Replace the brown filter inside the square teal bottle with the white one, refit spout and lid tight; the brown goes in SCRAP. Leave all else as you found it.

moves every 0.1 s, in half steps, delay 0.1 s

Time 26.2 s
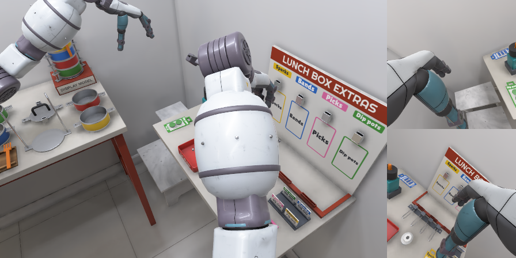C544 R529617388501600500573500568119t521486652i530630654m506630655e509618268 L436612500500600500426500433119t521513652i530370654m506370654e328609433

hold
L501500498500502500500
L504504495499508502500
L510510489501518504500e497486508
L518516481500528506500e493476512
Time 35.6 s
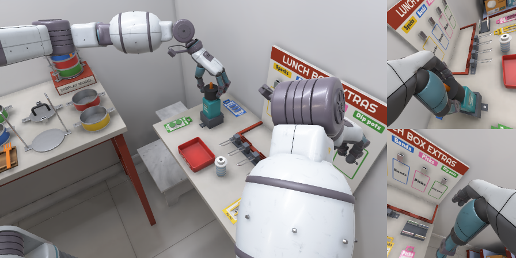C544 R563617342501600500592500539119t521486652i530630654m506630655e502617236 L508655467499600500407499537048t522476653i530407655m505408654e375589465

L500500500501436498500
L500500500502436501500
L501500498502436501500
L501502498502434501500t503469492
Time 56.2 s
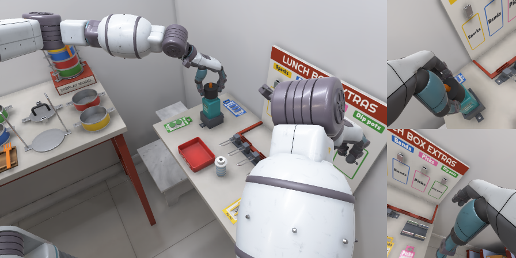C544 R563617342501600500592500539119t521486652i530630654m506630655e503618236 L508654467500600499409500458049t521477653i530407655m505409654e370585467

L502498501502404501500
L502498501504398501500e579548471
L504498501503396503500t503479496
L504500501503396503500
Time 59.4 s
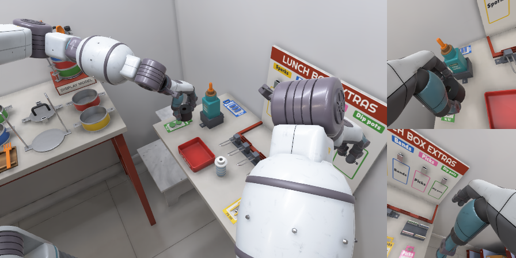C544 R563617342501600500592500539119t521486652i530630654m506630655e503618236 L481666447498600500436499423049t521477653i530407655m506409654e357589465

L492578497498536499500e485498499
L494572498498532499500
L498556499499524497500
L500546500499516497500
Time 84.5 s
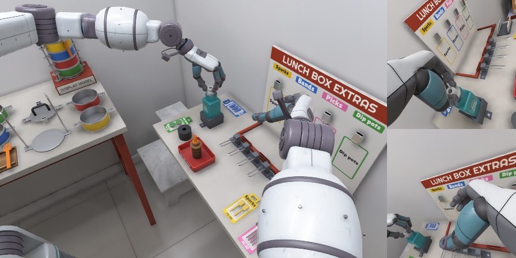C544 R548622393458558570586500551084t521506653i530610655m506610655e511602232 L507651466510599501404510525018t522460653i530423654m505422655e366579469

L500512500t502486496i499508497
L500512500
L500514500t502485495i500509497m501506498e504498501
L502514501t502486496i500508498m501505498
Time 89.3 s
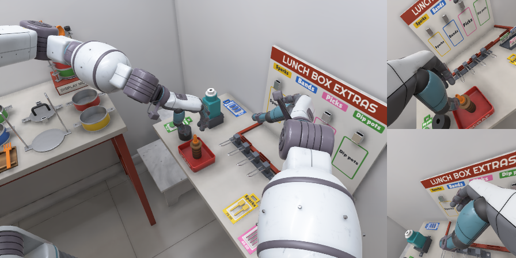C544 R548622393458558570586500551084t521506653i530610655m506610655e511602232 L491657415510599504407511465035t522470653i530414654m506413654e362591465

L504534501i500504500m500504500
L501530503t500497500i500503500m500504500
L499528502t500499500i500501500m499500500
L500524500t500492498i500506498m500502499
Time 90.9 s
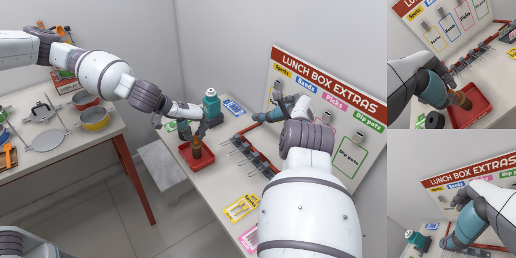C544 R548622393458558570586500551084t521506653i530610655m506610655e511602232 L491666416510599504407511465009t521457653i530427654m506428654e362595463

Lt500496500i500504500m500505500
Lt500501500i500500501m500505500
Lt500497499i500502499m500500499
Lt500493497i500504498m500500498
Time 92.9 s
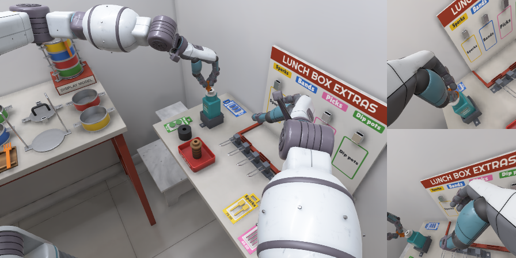C544 R548622393458558570586500551084t521506653i530610655m506610655e511602232 L506638460510599503407510465002t522453653i530431654m506432654e362577469

L506524519
L499518502
hold
hold
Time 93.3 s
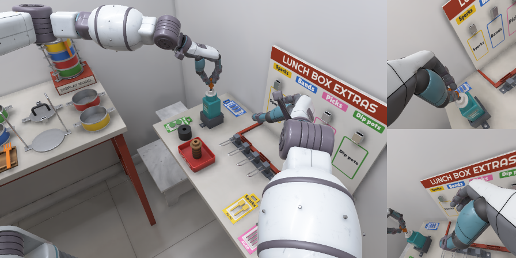C544 R548622393458558570586500551084t521506653i530610655m506610655e511602232 L508642466510599503407510465002t522453653i530431654m506432654e364578469

hold
hold
L501502498504500499500
L501502496506500500500
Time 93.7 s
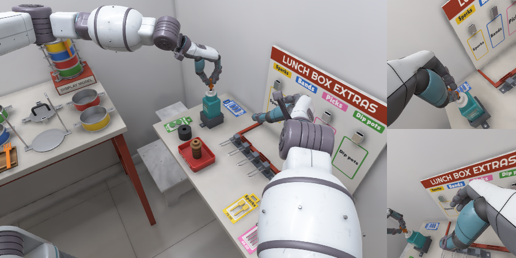C544 R548622393458558570586500551084t521506653i530610655m506610655e511602232 L508642466510599504407511465002t522453653i530431654m506432654e363578469

L499504496506500500500
L501506498
L500510500
L500508500
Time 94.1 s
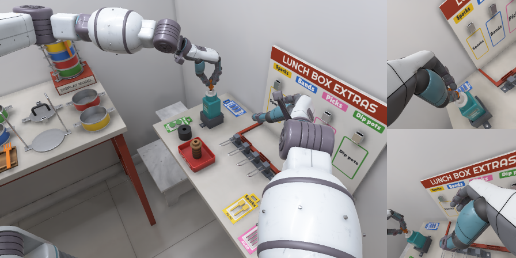C544 R548622393458558570586500551084t521506653i530610655m506610655e511602232 L508643466510599508407512466002t522453653i530431654m506432654e364579469

L500508500
L500510500
L500512500
L500498500
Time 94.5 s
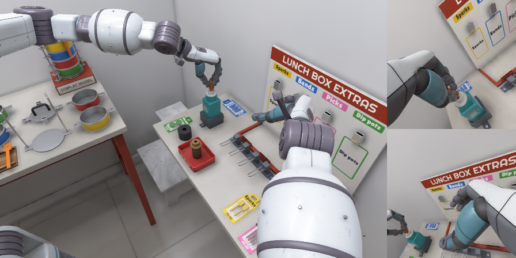C544 R548622393458558570586500551084t521506653i530610655m506610655e511602232 L508644466511599508407513466001t522453653i530431654m506432654e364580469

hold
hold
hold
hold
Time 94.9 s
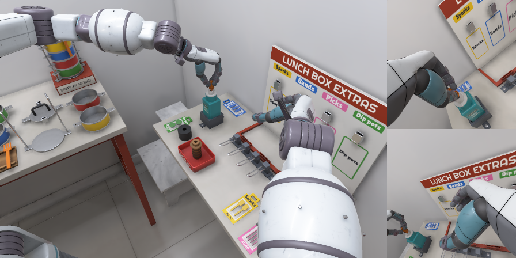C544 R548622393458558570586500551084t521506653i530610655m506610655e511602232 L508644466510599507407512465001t522453653i530431654m506432654e364580469

hold
L497492501
L499490502
hold
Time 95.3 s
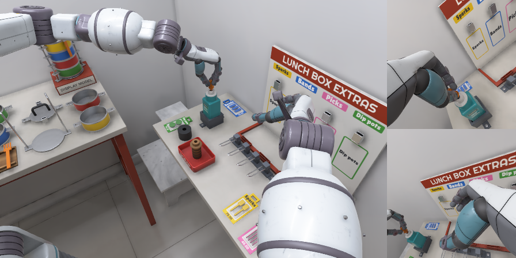C544 R548622393458558570586500551084t521506653i530610655m506610655e511602232 L508643466510599508407512465001t522453653i530431654m506432654e364579469

R500500500 L501498498
hold
hold
hold
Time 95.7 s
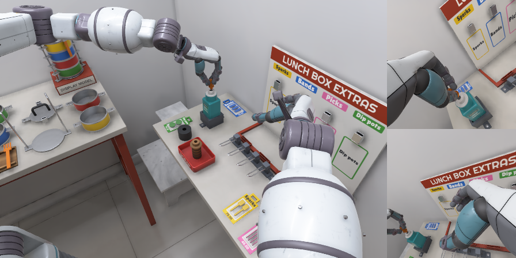C544 R548622393458558570586500551084t521506653i530610655m506610655e511602232 L508642466510599508407512465001t522453653i530431654m506432654e364579469

L500502500501500503500
L501502498
L501504498502500501500
L498508499502500501500
L498510499
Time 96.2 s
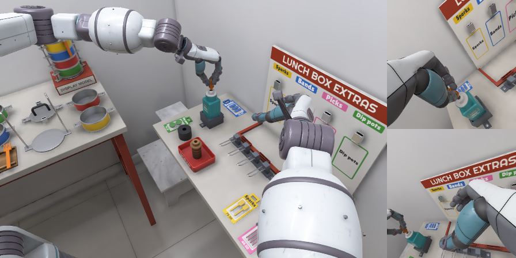C544 R548622393458558570586500551084t521506653i530610655m506610655e511602232 L508642466509599508407512466001t522453653i530431654m506432654e364579469

L500508500
L500508500
L500508500
L500508500
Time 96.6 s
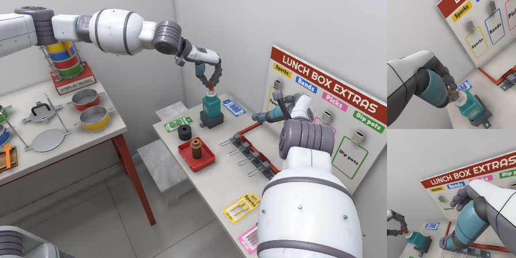C544 R548622393458558570586500551084t521506653i530610655m506610655e511602232 L508644465509599509407511466001t522453653i530431654m506432654e365580469

L500508500
L500508500
L500508500
L500508500
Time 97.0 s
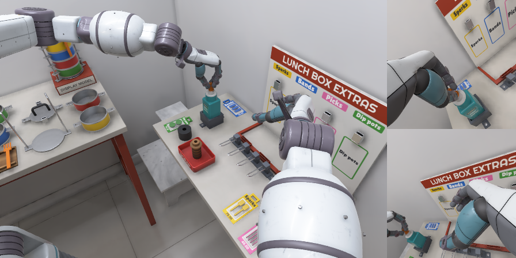C544 R548622393458558570586500551084t521506653i530610655m506610655e511602232 L508646465509599509407511466001t522453653i530431654m506432654e365581469

L500508500
hold
hold
L500504500500502500500m500502499
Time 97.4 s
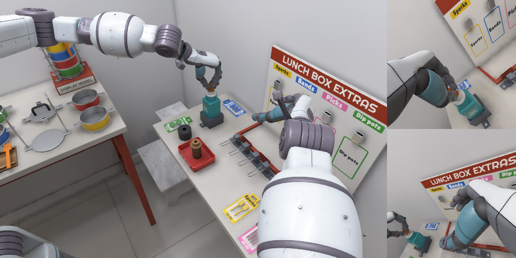C544 R548622393458558570586500551084t521506653i530610655m506610655e511602232 L508647465509599509407512466001t522453653i530431654m506432654e365581468

L500504500500504500500t500502499i500496500m500494500
Lt499520501i500485501m500483501
Lt499532502i500472501m500469502
Lt500528500i500474500m500476500
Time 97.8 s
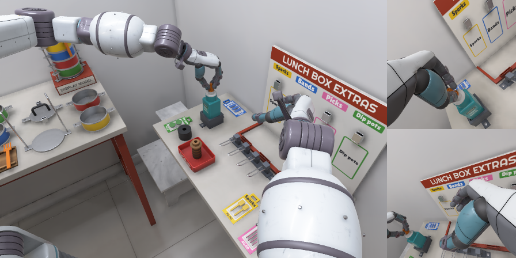C544 R548622393458558570586500551084t521506653i530610655m506610655e511602232 L508647465509599509406511467012t522458653i530426654m506425654e364581468

Lt500515499i500483499m500484499
L500498500500498500500
L500494500500496500500t500502500
L500476500
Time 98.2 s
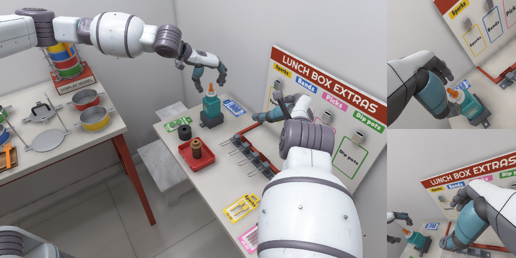C544 R548622393458558570586500551084t521506653i530610655m506610655e511602232 L508647465509599509406512467064t521484653i530400654m506400655e365581468

L494458498499496502500
L469458480497494503500
L440474459497494503500
L420500450496492505500
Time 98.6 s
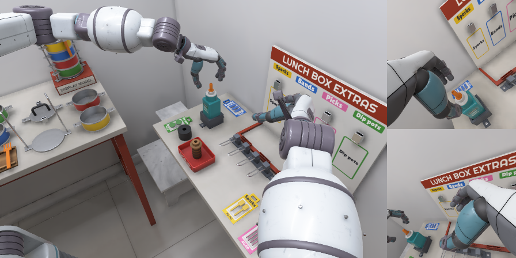C544 R548622393458558570586500551084t521506653i530610655m506610655e511602232 L506640464508599508408510463066t521486653i530399654m506399655e363578469

L417524448494492504500
L424550451494492504500
L435570457494492504500e469494497
L449586465494492506500e484506496
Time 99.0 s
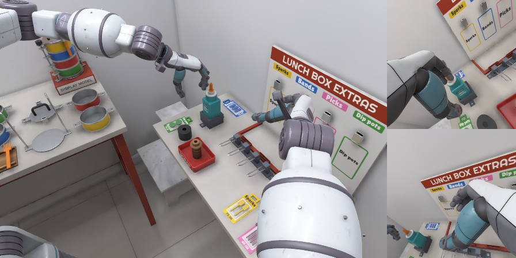C544 R547622393458558570586500551084t521506653i530610655m506610655e511602232 L489645453506600505410507458066t521486653i530399654m506399655e351574469

L462594476495492507500
L474600484496492505500
L484592492497492503500
L493572495497494503500
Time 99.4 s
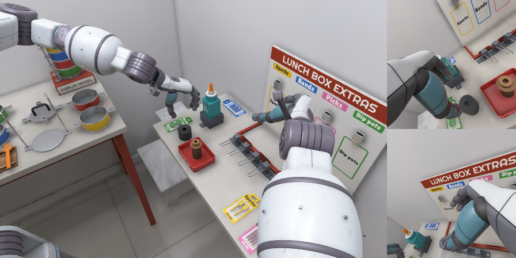C544 R548622393458558570586500551084t521506653i530610655m506610655e511602232 L481662447502600502412503453066t521486653i530399654m506399655e349578468

L497548497497496501500
L498524499
hold
L500500500
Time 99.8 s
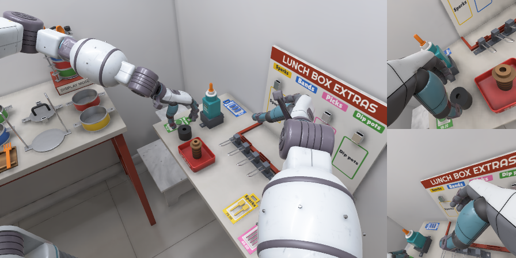C544 R548622393458558570586500551084t521506653i530610655m506610655e511602232 L479676446501600500414501449066t521486653i530399654m506399655e351584466

hold
L500504500
L500518500
L500536500
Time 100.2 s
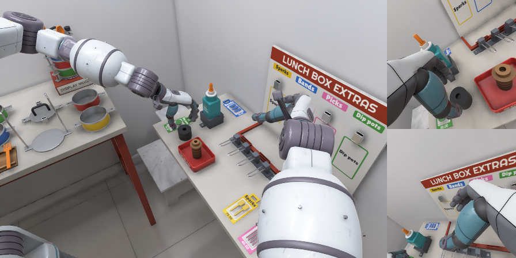C544 R548622393458558570586500551084t521506653i530610655m506610655e511602232 L479676446501600500414501449066t521486653i530399654m506399655e351584466

L500540500
L502534501
L502530501500500500500
L500530500
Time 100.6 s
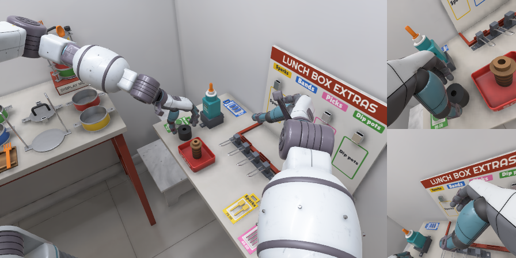C544 R548622393458558570586500551084t521506653i530610655m506610655e511602232 L479683446501600500414501449066t521486653i530399654m506399655e352588465

L500528500e507508498
L500524500
L500514500
hold
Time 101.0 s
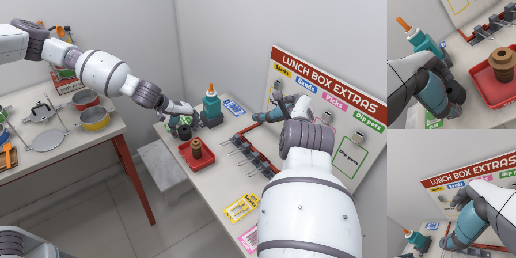C544 R548622393458558570586500551084t521506653i530610655m506610655e511602232 L479689446500600500414500449066t521486653i530399654m506399655e353590465

L500500500
hold
Lt500497500i500502501m500502500
Lt500494500i500506501m500505500
Lt500491500i500509500m500509500
